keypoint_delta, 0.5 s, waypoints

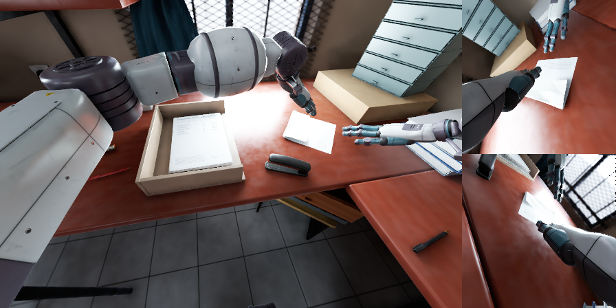R 565 452 407, 8 98 15, -69 -6 72, 35, tips 73 128 92, 38 177 119, 6 190 126. L 218 369 529, -19 97 14, -92 -12 -37, 35, tips 73 -128 92, 38 -178 119, 6 -189 126. Camera 457, 0 75 66, 100 0 0

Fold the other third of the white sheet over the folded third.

R503510499497500503504500496t500500500i500499501m500500500 L573499514535510464508500491t500500500i500501500m500500501
